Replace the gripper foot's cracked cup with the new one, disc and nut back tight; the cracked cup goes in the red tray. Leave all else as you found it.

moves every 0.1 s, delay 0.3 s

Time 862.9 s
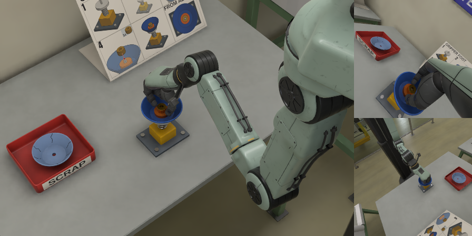C551 R486821520501600500419500558018t519530648i520583650m508551588r487548579e552785432

R500500500499463500500i501494500
R500499501499462500500t500504500i501494500
R500499501499462500500t500504500i500495500
R500500500499463499500t500499500i500494500
R500500500500464499500t500503499i500495498
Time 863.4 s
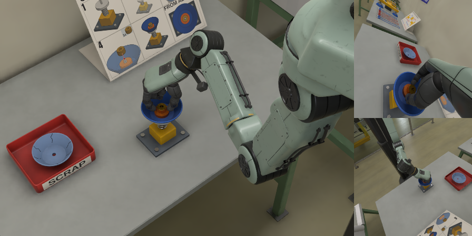C551 R486822520500600501400500494014t520532648i521579650m508552589r487548580e547781448

R500499500500488499500t500509498i501490497m500500497r500500497
R500500500499523499500t501515496i503485495m500500496r500500496
R501500499499541500500t501515496
R502499499500545500500t502516496i502486496m500500496r500500496
R501500499500544500500m500500496
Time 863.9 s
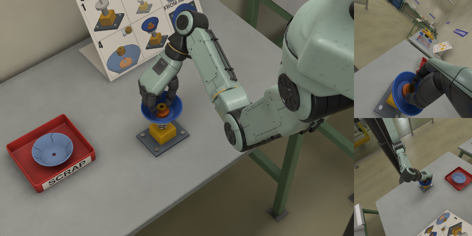C551 R486822520500600501419500441011t520534648i521576650m508552589r487548579e541774463

R500500499500542500500t505514497m500500496r500500497
R500499499501539500500i502485495m500500496r500501497
R500500499501536500500
R500500499501534500500m500500496r500501497
R500499499501533500500
